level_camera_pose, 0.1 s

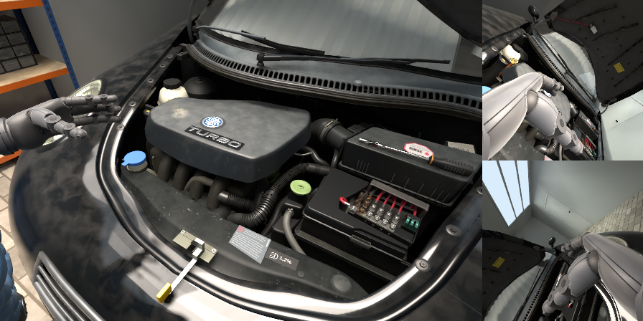R 150 214 44, 13 -12 98, 99 3 -13, 96, tips 17 -13 122, 29 106 124, 6 107 125, -18 107 121. L -256 255 426, 100 1 -7, -7 -4 -100, 96, tips 17 13 122, 29 -106 124, 6 -107 125, -18 -107 121. Camera 715, 3 63 78, 100 -4 0
R537554261513488598599503487096t500500500i500500500m500500500r500500500 L436564357600501493493496400096t500500500i500500500m500500500r500500500

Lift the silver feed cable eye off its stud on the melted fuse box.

R538554261 Lm500502500
